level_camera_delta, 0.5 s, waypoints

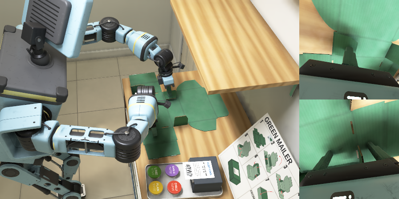R 26 1172 931, 14 99 3, 20 0 -98, 110. L 114 1159 1112, 18 97 -18, 16 -22 -96, 0. Base. Camera 1188, 1 73 68, 100 -1 0

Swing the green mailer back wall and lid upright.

R500518500500499501501 L513438546522498518535 B500500500
